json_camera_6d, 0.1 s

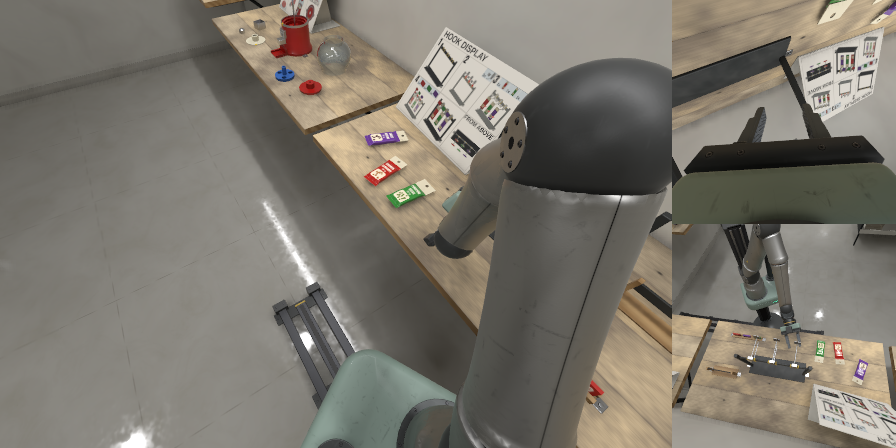R 348 -57 711, 54 -38 75, -65 -75 9, 53. Base. Camera 693, 0 -56 -83
{"arm": {"position": [0.348, -0.057, 0.711], "rotation": [-0.530, 0.535, 0.658, -0.650, -0.754, 0.089], "gripper": 0.053}, "base": [0.000, 0.000, 0.000]}

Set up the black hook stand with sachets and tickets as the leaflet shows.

{"arm": {"position": [0.337, -0.066, 0.726], "rotation": [-0.627, 0.559, 0.543, -0.652, -0.758, 0.027], "gripper": 0.058}, "base": [0.000, 0.000, 0.000]}
